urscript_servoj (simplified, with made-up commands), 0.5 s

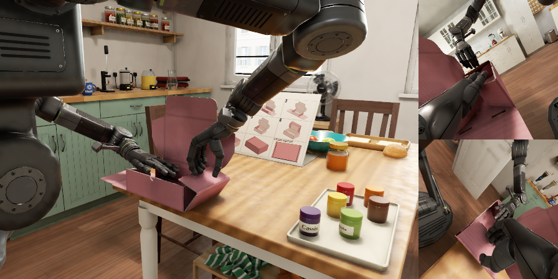R joints 81 38 -111 92 -62 41 109, 414 -99 95, 6 0 -100, -22 98 -1, 35, tips 15 24 124, 21 78 125, 4 70 125, -12 70 121, -27 72 109. L joints 42 36 -74 63 139 -58 -103, 401 109 0, -12 -47 -88, -4 88 -47, 27, tips 53 -105 74, 27 -143 96, 5 -150 106, -18 -145 98, -40 -123 85. Torso joints 351. Base. Camera -186 -553 353, 78 58 -22, 60 -80 1
right: servoj([1.4107, 0.6708, -1.9340, 1.5993, -1.0904, 0.7149, 1.9104])
right: rq_move(162)
right: set_thumb([0.015, 0.024, 0.124])
right: set_index([0.021, 0.078, 0.125])
right: set_middle([0.004, 0.070, 0.125])
right: set_ring([-0.012, 0.070, 0.121])
right: set_little([-0.027, 0.072, 0.109])
left: servoj([0.7347, 0.6297, -1.2948, 1.0910, 2.4184, -1.0095, -1.7995])
left: rq_move(184)
left: set_thumb([0.053, -0.105, 0.074])
left: set_index([0.027, -0.143, 0.096])
left: set_middle([0.005, -0.150, 0.106])
left: set_ring([-0.018, -0.145, 0.098])
left: set_little([-0.040, -0.123, 0.085])
set_torso([0.351])
set_base([0.000, 0.000, 0.0000])

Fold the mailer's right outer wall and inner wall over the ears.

right: set_ring([-0.013, 0.070, 0.122])
left: servoj([0.7299, 0.6238, -1.2956, 1.0800, 2.4182, -1.0112, -1.8060])
left: rq_move(179)
left: set_thumb([0.054, -0.103, 0.075])
left: set_index([0.027, -0.144, 0.096])
left: set_middle([0.004, -0.153, 0.102])
left: set_ring([-0.018, -0.145, 0.097])
left: set_little([-0.040, -0.122, 0.085])
set_base([0.000, 0.000, -0.0001])
